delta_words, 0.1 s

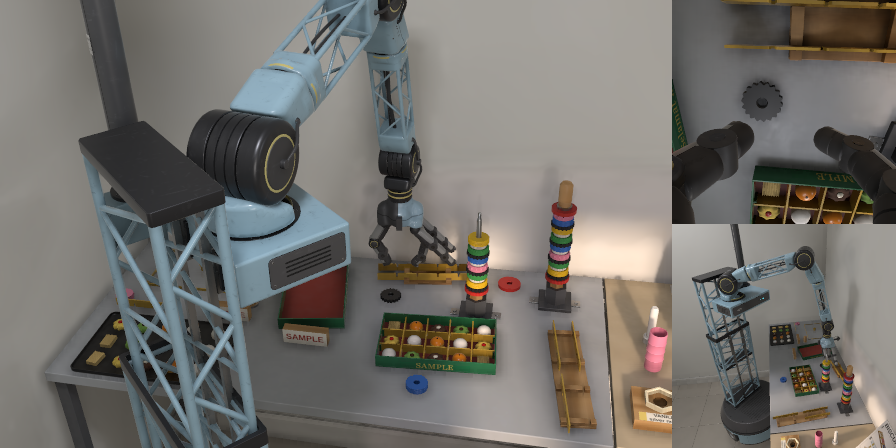R 101 1131 1704, 0 100 0, 99 0 -11, 48, tips 0 -36 176, 30 125 157, 0 35 178, -30 125 157. Base. Camera 2009, -3 51 86, 100 6 0

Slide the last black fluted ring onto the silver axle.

R left 19 down 25 near 4 cw 1 close 1t500500500i500500500m500500500r500500500
